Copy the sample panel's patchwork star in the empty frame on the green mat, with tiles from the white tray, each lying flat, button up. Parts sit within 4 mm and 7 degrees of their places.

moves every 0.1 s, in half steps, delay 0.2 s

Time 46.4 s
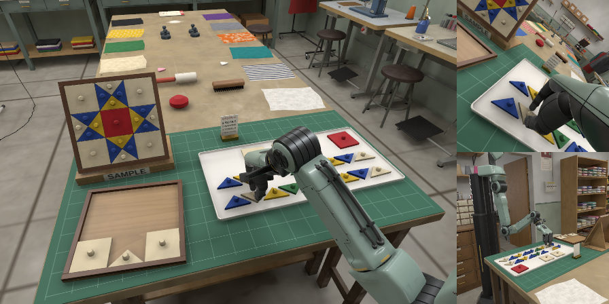C538 R521636380500600500473500596004t519540649i521574650m508552589r487549579e583617293

R500500500t500501500i500499500
R500488500t501505498i501496498m500500499
R500474500t501508497i502492497m500500497r500500497
R492458498500498500500t501511497i502489497m500500496
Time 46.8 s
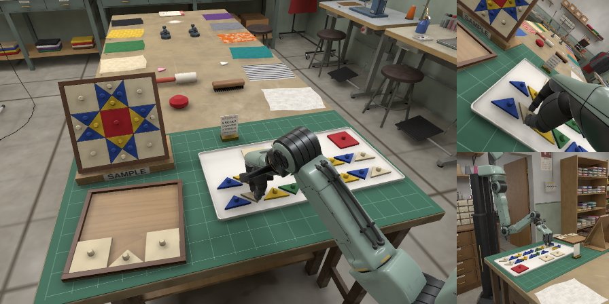C538 R521636380500600500473500596001t519542649i521572651m508552589r487549579e583617293

R481448495500492500500m500500496r500500496
R457452490500482500500i501490497m500500496r500500497
R434464484500472500500t501510497m500500496r500500497
R418478480498466500500m500500496r500500497
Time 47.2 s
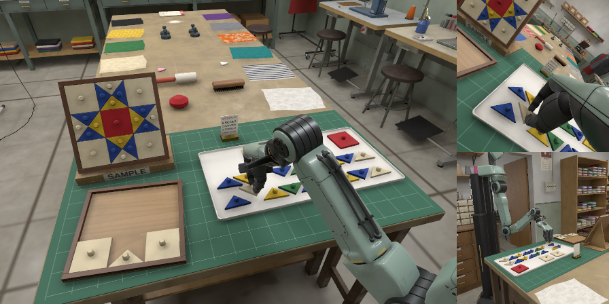C538 R519628380500600500470500595000t520543649i522571650m508552585r487549576e580616297

R413490479498464500500
R411498478500464502500m500500496r500501497
R411500477500464502500
R411500477500464502500m500500497r500501497
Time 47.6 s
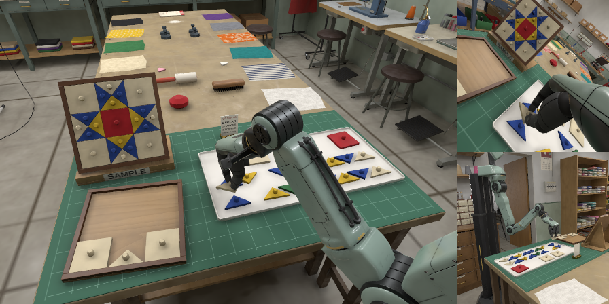C538 R502623376501600500448500585000t520543649i521570650m508552581r487549572e572614303

R411500478500464502500m500501498
R411500478500464502500r500501498
R411500477500464502500
R411500477500464502500
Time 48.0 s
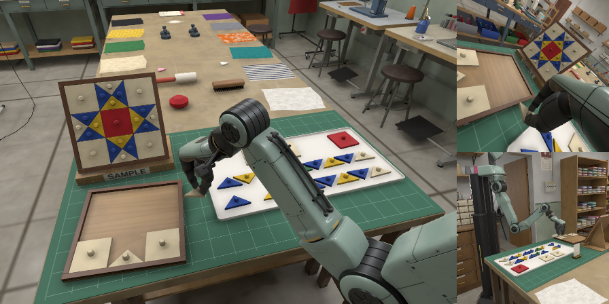C538 R482623371501600500426501568000t520543649i521570650m508553577r487550569e563611307

R411500478500462502500
R413500479500464502500
R413500477499464504500
R411500478499464504500
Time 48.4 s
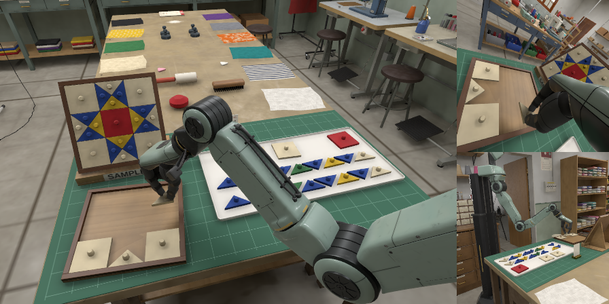C538 R462622366501600500410501544000t520543649i521570650m508554576r487551568e552605312

R411500478500464502500
R411500478500464502500
R413500479499464504500
R416502480499466504500
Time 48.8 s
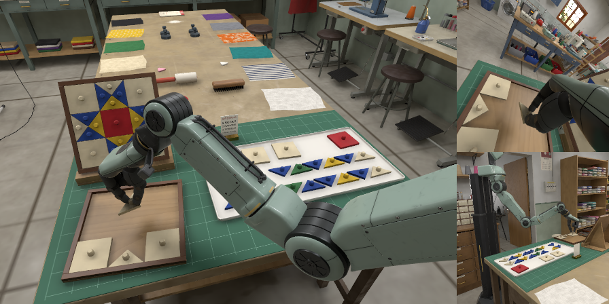C538 R443623361501600500402501517000t520543649i521570650m508554576r487551568e539597317

R424506482501470502500
R438516485501474502500
R455526489500482502500
R477530494499492504500
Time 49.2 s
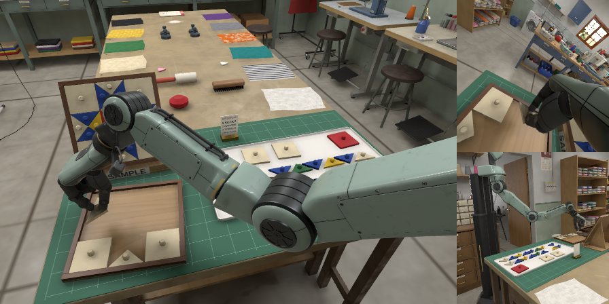C538 R424623357501600500400501491000t520543649i521570650m508554576r487551568e526584322

R494528501
R502518500500500502500
hold
hold
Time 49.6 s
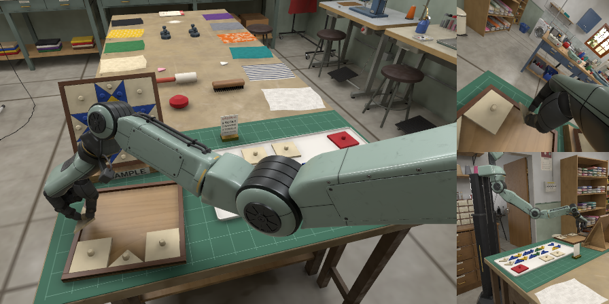C538 R417629355500600500402500482000t520543649i521570650m508554576r487551568e521579323

hold
hold
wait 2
R502510500500494500500
R504518501500490500500
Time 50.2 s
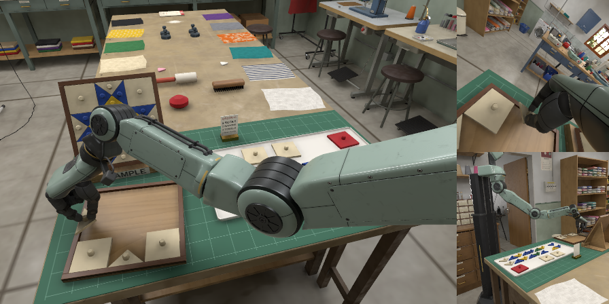C538 R418630355500600500402500482000t520543649i521570650m508554576r487551568e521579323

R501520502500492500500
R500520500
R500514498
R499508498
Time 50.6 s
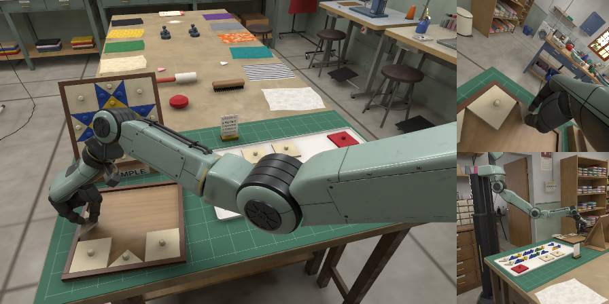C538 R418633355500600500403500477000t520543649i521570650m508554576r487551568e521578324

R497504497
R497504495
hold
R500504500
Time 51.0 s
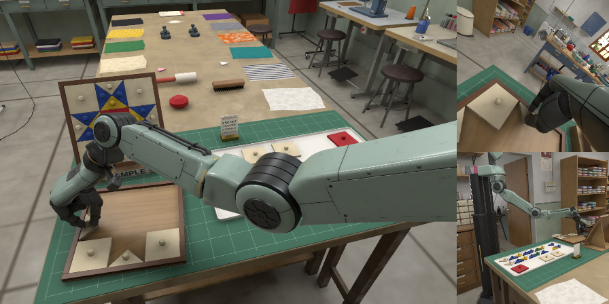C538 R418635355500600500403500477000t520543649i521570650m508554576r487551568e521578324

R500502500
hold
hold
Rt500507498i501493498r500501500
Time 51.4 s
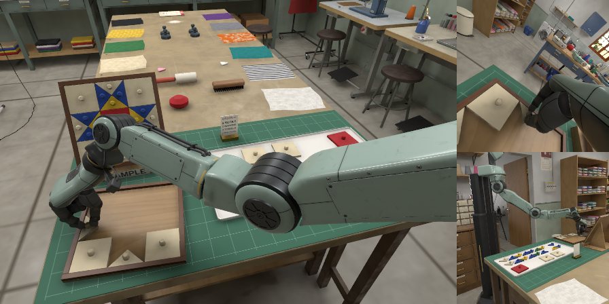C538 R417636354500600500403500477000t520543649i521570650m508554576r487551568e520578324

Rt500502499i500498499r500501500
Rt500499500i500501500r500499500
Rr500499500
Ri500501500
Rt500499500i500502500
Rt500497500i499504500
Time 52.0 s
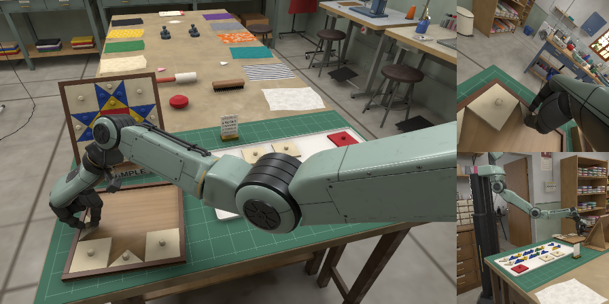C538 R417636354500600500403500477003t520541649i521571650m508554576r487551568e520578324

Rt500493500i499508500m500500502r500499503
Ri498510500m500497505r500499506
Ri498510501m500499508r500499506
Rt500499500i499507501m500500505r500499507
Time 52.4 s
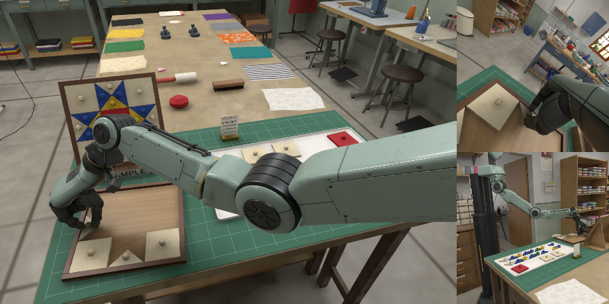C538 R417636354500600500403500477007t519537649i521573649m508554577r487550569e520578324

Rm500500503r500499506
R500498500i500502500m499500503
R500484500r500500502
R503466503i500497500m500500503
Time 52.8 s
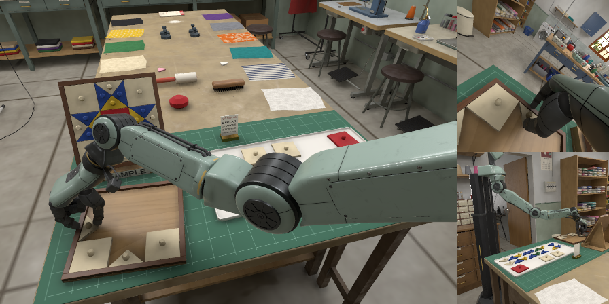C538 R417636354500600500403500477014t519534649i520582650m509552584r487548577e520578324

R521456513500506500500i500495500m500500503
R543456525500512500500
R567470539500516500500m500501502
R583484549500518498500
